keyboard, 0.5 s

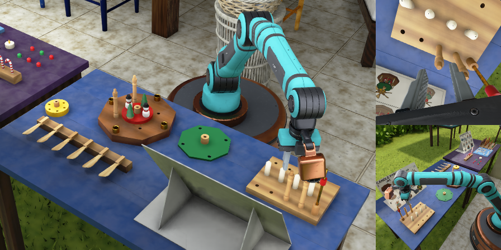R 353 1066 1176, 0 100 0, 100 0 5, 34. Camera 1230, 3 62 78, 100 -5 0

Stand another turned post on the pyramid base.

> d1 f49
